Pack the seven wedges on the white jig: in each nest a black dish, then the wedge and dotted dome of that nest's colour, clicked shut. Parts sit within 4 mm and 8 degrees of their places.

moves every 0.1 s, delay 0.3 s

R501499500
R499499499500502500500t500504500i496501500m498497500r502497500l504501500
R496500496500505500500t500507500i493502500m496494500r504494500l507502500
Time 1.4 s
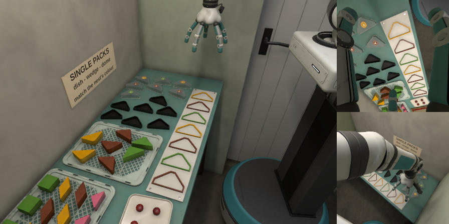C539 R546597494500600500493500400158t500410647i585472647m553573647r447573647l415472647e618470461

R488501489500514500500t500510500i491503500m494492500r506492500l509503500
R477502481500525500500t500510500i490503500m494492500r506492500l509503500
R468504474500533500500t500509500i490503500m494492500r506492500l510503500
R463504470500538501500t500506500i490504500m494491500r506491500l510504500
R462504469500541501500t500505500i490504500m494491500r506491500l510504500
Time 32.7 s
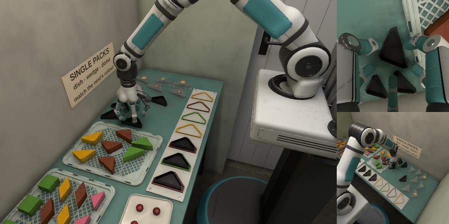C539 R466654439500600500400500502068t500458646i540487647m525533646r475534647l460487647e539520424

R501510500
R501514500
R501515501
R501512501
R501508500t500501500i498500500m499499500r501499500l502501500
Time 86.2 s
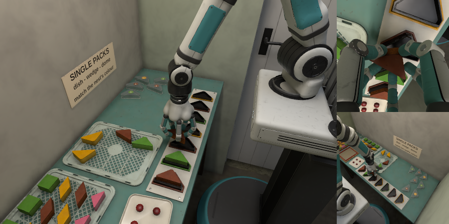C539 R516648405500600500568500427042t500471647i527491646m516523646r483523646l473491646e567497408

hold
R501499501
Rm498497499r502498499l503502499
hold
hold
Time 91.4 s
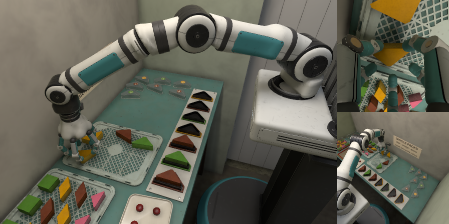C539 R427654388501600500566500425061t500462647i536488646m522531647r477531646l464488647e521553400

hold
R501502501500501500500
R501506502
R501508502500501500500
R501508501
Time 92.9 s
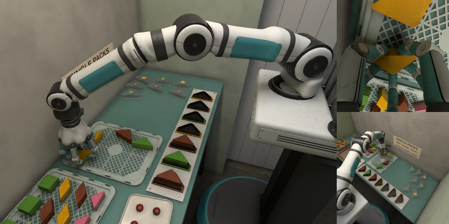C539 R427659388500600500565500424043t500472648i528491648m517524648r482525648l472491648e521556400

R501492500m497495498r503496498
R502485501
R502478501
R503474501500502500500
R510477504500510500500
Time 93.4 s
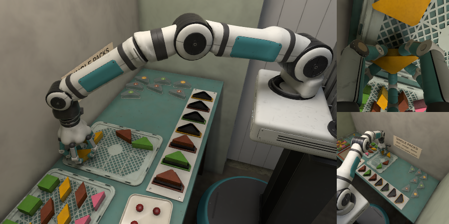C539 R427657388500600500565500424042t500472647i528491646m517523647r483523647l472491647e521556400

R518482507500519500500
R530489512500532500500
R541496516500543500500r501498499
R549499519500548500500
R552499519500550500500
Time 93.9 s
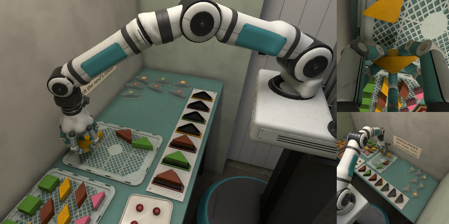C539 R432647390500600500548500412041t500472647i528491646m517523647r483523646l472491647e524544401

R552499519500551500500
R552499520499551499500
R553499520499551499500
R553499520500551499500
R552499520500551499500
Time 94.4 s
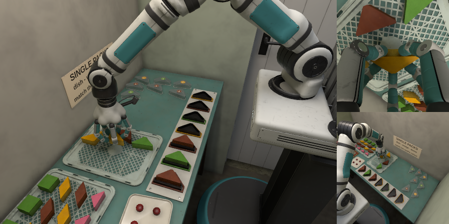C539 R461647401499600500451499413041t500472646i527491646m517523647r483523646l473491647e539518406

R552499520500551499500
R552499520500551499500
R552499519500551499500
R552499520500551499500
R552499520500551500500
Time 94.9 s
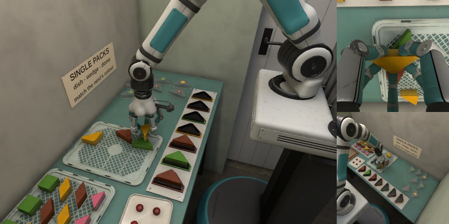C539 R486647410500600500402500481041t500472646i527491646m517523647r483523646l473491647e550507410

R552501520500551500500
R550503519500550499500
R543504516500545499500
R535505513501538499500
R523505509501525499500
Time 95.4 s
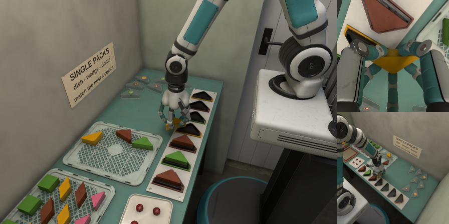C539 R516648422499600499434500575041t500472646i527491646m517523647r483523646l473491647e567497416

R512504505500513500500
R505502502500505500500
hold
hold
R500503500500500500500
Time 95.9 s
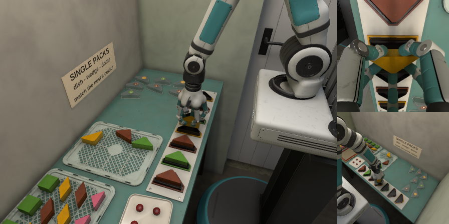C539 R527650426500600500470500596041t500472646i527491646m517523647r483523646l473491647e570495418

R500507500500501500500
R501510500i498500500l505502498
R501511501
R501511501
R501508501
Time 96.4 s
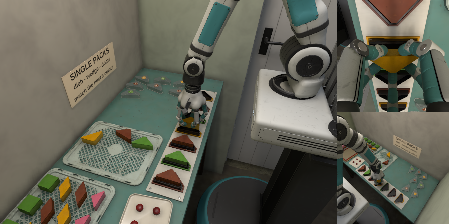C539 R527653426500600500471500596041t500472646i528491646m517523647r483523646l473491647e567497418

R501505500
R501502500t500502499m497496498r500499499l503501498
Rt500501500i499500500m499499500r500499500l501500500
Rt500499500i501500500m500501500r500501500l499500500
Rm501501500r500501500
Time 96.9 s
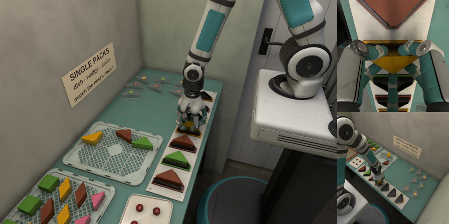C539 R527657426500600500471500596041t500472646i527491646m517523647r483523646l473491646e562499419

Rt500499500i501500500r499501500l499500500
Rt500499500i502500500m501501500r499501500
Rt500497500i503499500m502502500r498502500l497499500
Rt500493500i507498500m504505500r496505500l494498500
Rt500493500r496505500l494498500
hold
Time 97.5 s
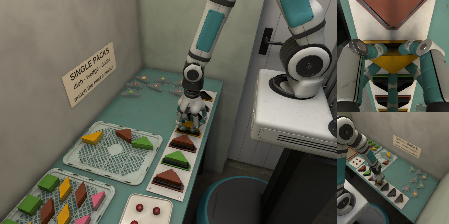C539 R527657426500600500471500596046t500470647i530490646m519525647r482525646l470491647e562499419

hold
hold
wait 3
R501495501
R501490501
R501485500
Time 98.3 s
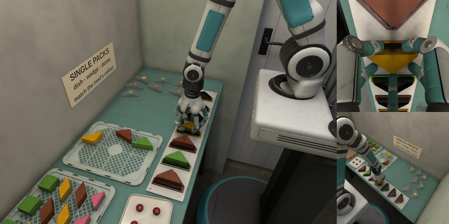C539 R527657426500600500471500596058t500463647i535488647m522530647r478530646l465489647e562499419

R500483500t500499500i501500500m500501499r500501500l499499500
R493484497
R484488492500498500500
R470493486500497500500m500501500
R459498481500496500500
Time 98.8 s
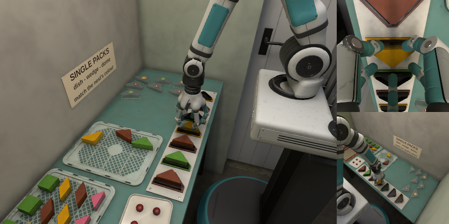C539 R526652426500600500471500596059t500463647i536488647m522530647r478530646l464489647e568496418

R451500477499496500500
R448500476499496501500
R448501476500496501500
R450504476500495501500
R457508479499496501500
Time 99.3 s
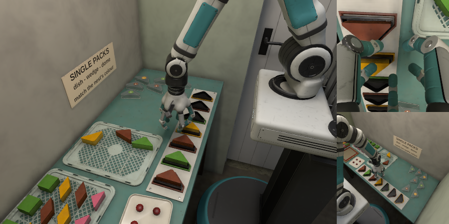C539 R505649416500600500465500594060t500462647i536488647m522531646r478531646l464488647e559501412

R465509484499497500500
R478508491500498500500
R490506495500499501500
hold
hold
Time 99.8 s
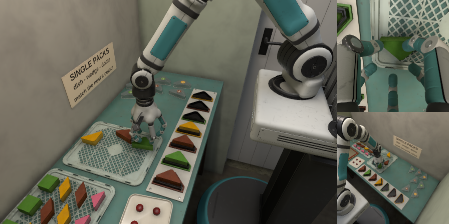C539 R483652405501600500459500591060t500462647i536488647m522531646r478531646l464488647e547510408

R501499501
hold
hold
hold
R501502501
R501506501
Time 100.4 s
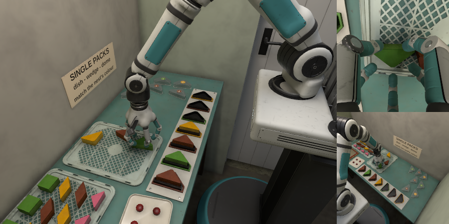C539 R480654404500600500458500591060t500462647i536488647m522531646r478531646l464488647e545512407

R501508500500501500500
R502509500
R502507501
R501505501t500502500i498501500m500499500r501499500l502501500
Rt500506500i495502500m498496500r503496500l505502500
Rt500509500i492503500m495493500r505493500l508503500
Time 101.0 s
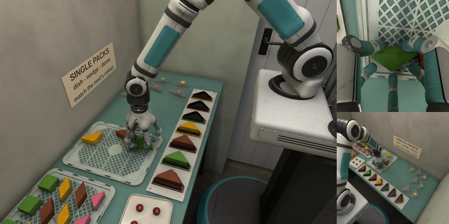C539 R480658404500600500459500591060t500462647i536488647m522531646r478531646l464488647e542515407

Rt500511500i490503500m494491500r506491500l510503500
Rt500511500i489504500m493491500r506490500l511504500
Rt500500499i495502500m497496500r499500500l502501500
Rt500504497i496501497m498497498r503496497l505501497
Rt500505497i496501497r503495497l506501497
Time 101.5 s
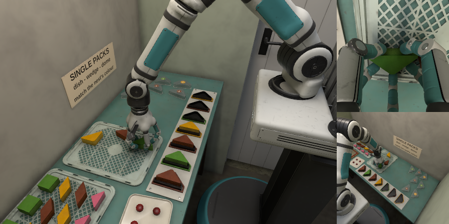C539 R480659404500600500459500591046t500470647i530490647m518525647r482526647l470490647e542515407

R501499501l507502497
R502493500t500504499m498497498
R502486500l506501498
R502478501
R502474502
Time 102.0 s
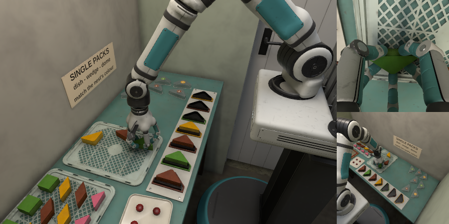C539 R480659404500600500459500591042t500472647i527491646m517524646r483524647l472491647e542515407

R508477507
R517483513500501500500
R529491523500502500500
R540496532500503500500
R547499537500503500500
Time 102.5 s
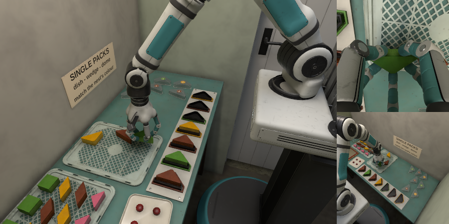C539 R483648406500600500459500591041t500472647i527491646m517523646r484523646l472491647e550507409

R549499539500503500500
R550499539500503500500
R550500539500503499500
R550501539500503499500
R548503538501503500500
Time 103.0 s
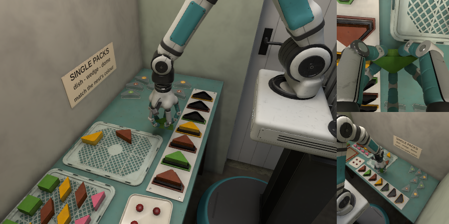C539 R505647424499600500464500593041t500473647i527491646m517523646r484523646l472491647e563499417

R543505533501503500500
R535506527
R522505518500501499500
R511503509
hold
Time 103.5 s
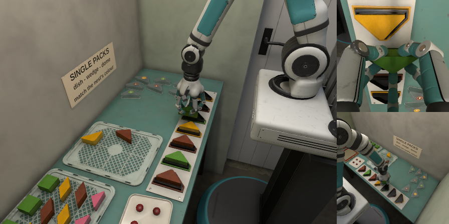C539 R528648441499600500469500595041t500473647i527491646m517523646r484523646l472491647e572495424

R501500501501501500500
hold
Ri498501499r501498499l506502497
hold
hold
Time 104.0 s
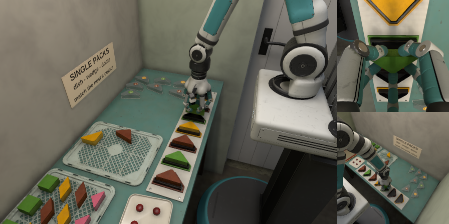C539 R534650446500600500471500596040t500473647i526491646m517523646r484523646l472491647e573495427

R501500500
hold
hold
hold
R501503500m497496498
R500508500500499500500
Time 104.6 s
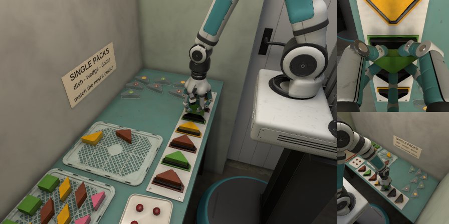C539 R534650446500600500471500596041t500473646i527491646m517524646r484523646l473491646e573495427

R500511500
R500511500
R501510500
R501508501
R502505501
R502503500t500502500m498497499l504501499
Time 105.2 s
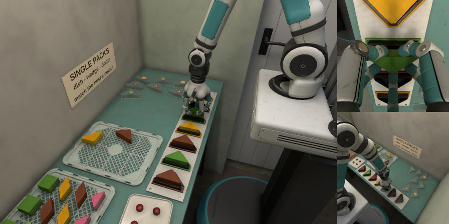C539 R534655446500600500470500595040t500473646i527491646m517523646r484523646l473491646e569498429

Rt500501500i499500500m499499500r500499500l501500500
Rt500499500i501500500m500501500r500501500l499500500
hold
Rt500498500i501500500m501501500r499501500
Ri502500500r499501500l499499500
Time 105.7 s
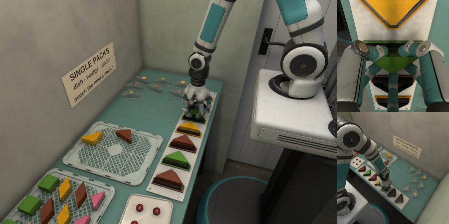C539 R534657446500600500470500595041t500473647i527491646m517524646r484523646l472491647e566499430

Rt500496500i503499500m502502500r498502500l497499500
Rt500492500i507498500m504505500r496505500l493497500
Ri509497500m504505500r496505500
Rt500495500l496498500
Ri503499500r498502500
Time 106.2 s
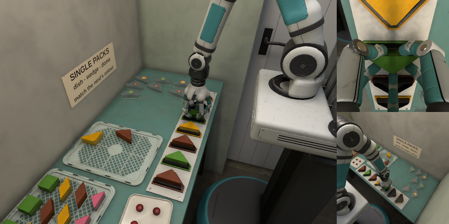C539 R534657446500600500470500595047t500469647i529491646m519526646r482526647l469490647e566500430

hold
Ri499500500
hold
R501498501
R501494501
R501490500
R501486499
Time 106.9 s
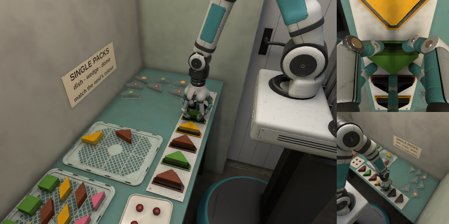C539 R534657446500600500470500595059t500463647i536488646m522530646r478530647l464488647e566500430

R499483499t500499500r499501500
R492484497500502500500
R483488493500503500500
R469493487500504500500
R457498482500505500500
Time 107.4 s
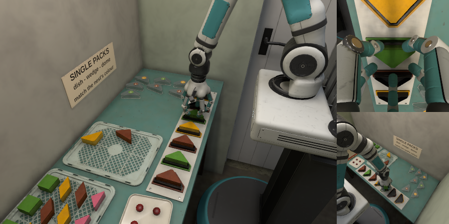C539 R533652446500600500470500595059t500463647i536488646m522530646r478530647l464488647e571496428

R450500478500506500500
R447500477499507500500
R446499477499507501500
R447499477500507501500
R447499477500507501500
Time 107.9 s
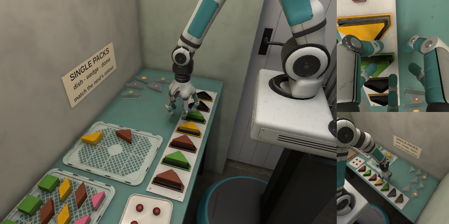C539 R512649437501600501479500598060t500462647i536488646m522530646r478531647l464488647e562500422

R446499477499506501500
R447501477499506501500
R449504478500506500500
R455508481500506500500
R464510484500505501500
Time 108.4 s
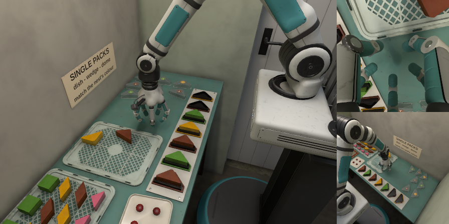C539 R485649425500600500491500600060t500462647i536488646m522530646r478531647l464488647e550508417

R478508490499503502500
R490505496499502501500
R498502500
hold
hold
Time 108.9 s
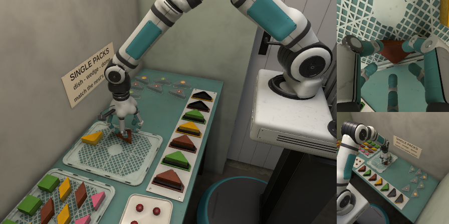C539 R463653416501600500500500600060t500462647i536488646m522530646r478531647l464488647e537520413

hold
hold
hold
R501498501
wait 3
R501503501
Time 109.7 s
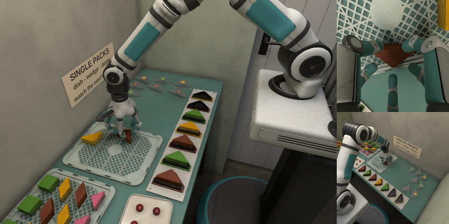C539 R462654415500600500501500600060t500462647i536488646m522530646r478531647l464488647e537521413

R501507501
R501509501
R501508500
R501506500
R501505501t500502500m499499500r501499500l502501500
Rt500505500i496501500m497496500r503496500l505502500
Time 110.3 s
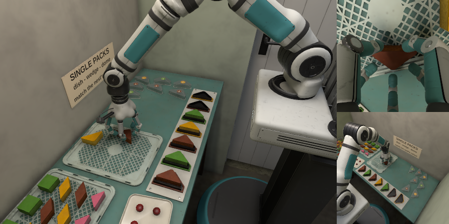C539 R462657416500600500501500600060t500462647i536488646m522530646r478531647l464488647e535523413

Rt500509500i493502500m495494500r505493500l508503500
Rt500510500i490503500m494492500r506491500l510503500
Rt500511500i490504500m493491500r507490500l511503500
Rt500500499i491503500m497496500r500499500l501500500
Rt500503498i498501498m498497498r503496497l505501497
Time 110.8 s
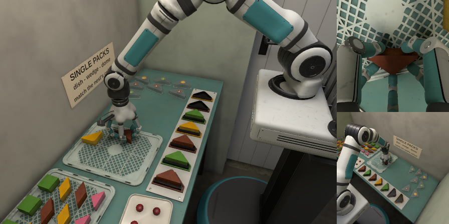C539 R462659416500600500501500600052t500467647i533489646m520527646r480528647l468490647e534524413

Rt500504497i498501497r503496496l506502496
R501499500i499501498
R501493500m498497498r502497499
R501486500t500503499l505501498
R502478501i497501499
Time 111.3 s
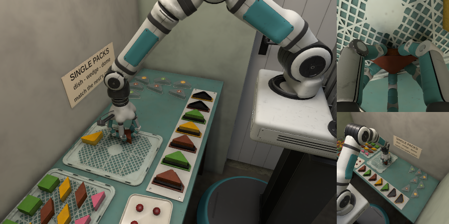C539 R462659416500600500501500600042t500472646i528491646m517524647r483524646l472491647e534524413

R503474502500499500500
R509477506500498500500
R518483512500498500500
R531490520500497500500
R542496527500495500500
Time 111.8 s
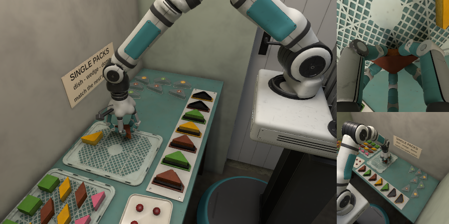C539 R463650416500600500500500600042t500472646i528491646m517524646r483524646l473491646e539518413

R549499532500494500500
R552499534500495500500
R553499534500495500500
R553499534500494499500
R553499534501494499500
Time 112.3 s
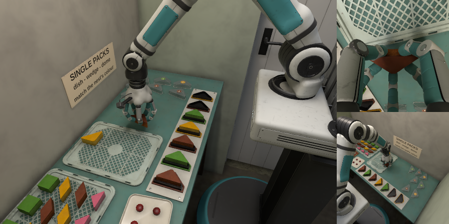C539 R480647427500600500493500600042t500472646i528491646m517524646r484523646l473491646e549509418

R553500534501494500500
R553499534500495500500
R552499535500495499500
R552501535501494499500
R551503533501494499500
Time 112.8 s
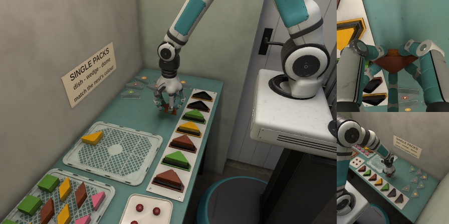C539 R508647445499600500483500598041t500472646i527491646m517524646r484523646l473491646e563500426

R544505528500495500500
R536506523500496500500
R523505515
R511503508501499499500
R504502503
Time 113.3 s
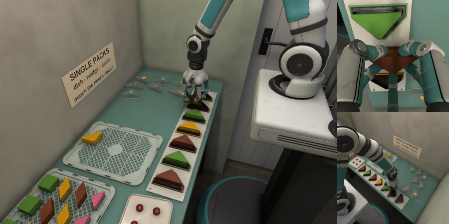C539 R536649464499600499472500596041t500472646i527491646m517524646r484523646l473491646e576496435

hold
hold
hold
hold
R500499500
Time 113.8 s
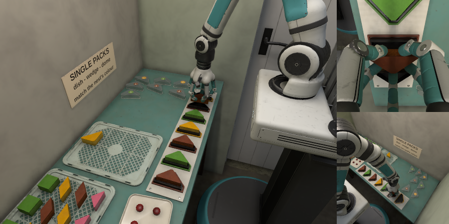C539 R541650467500600500470500596041t500472646i527491646m517524646r484523646l473491646e576497437

R500499499
Rm496497498r500498499l505500498
hold
hold
R501504500500499500500
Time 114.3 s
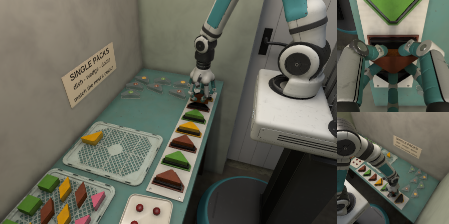C539 R541650467500600500471500596041t500472646i527491646m517524646r484523646l473491646e576497437

R501508500
R500511500
R500511500i498500499m498496499
R501510500
R501508500500499501500
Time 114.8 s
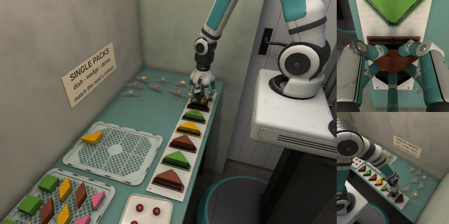C539 R541653467500600500470500595041t500472646i527491646m516524646r483523646l473491646e574498439

R501505500
R501503500500500500500t500502500m498497499r500499500l504501499
R501501500t500501500i499500500m499499500l501500500
Rt500499500i501500500m500501500r500501500l499500500
Rr500501500
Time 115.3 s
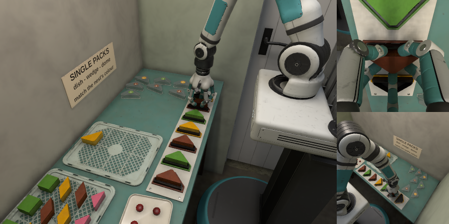C539 R541657467500600500469500595041t500472646i526491645m517524646r483523646l473491646e571501441

Rt500499500i502500500m501501500r499501500
Rt500499500r499501500l499499500
Rt500497500i503499500m502502500r498503500l497499500
Rt500493500i506498500m504505500r496505500l494498500
Ri506498501
Rt500495500r498504500
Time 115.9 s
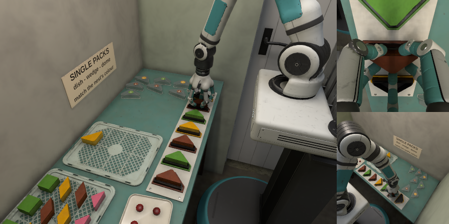C539 R541658467500600500469500595045t500470647i528490646m518525647r482524646l471490647e570501441

hold
Rl499500500
Ri501500500
R501499500r499500500
R501498500
R501495500
R501490500
R501485499
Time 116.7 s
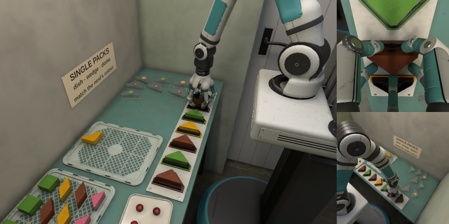C539 R541657467500600500469500595058t500463647i535488647m522530647r479530646l465489647e570501441

R499483498t500499500i501500500m501501500r500501500l499500500
R492485495
R482488491500499500500
R468493484
R457498477500498500500
